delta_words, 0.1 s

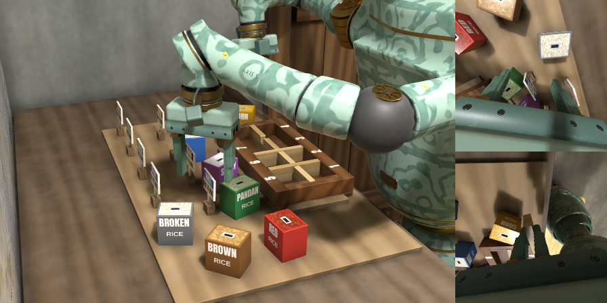R 73 436 1323, 11 98 -19, 84 1 54, 11. L -43 427 840, 1 100 0, -95 0 32, 74. Base. Camera 541, 0 42 91, 100 1 0

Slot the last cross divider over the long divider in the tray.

R left 4 near 24 tipaway 1 ccw 9 tipleft 1 close 11 L left 26 up 1 near 23 ccw 9 tipleft 1 B500500500
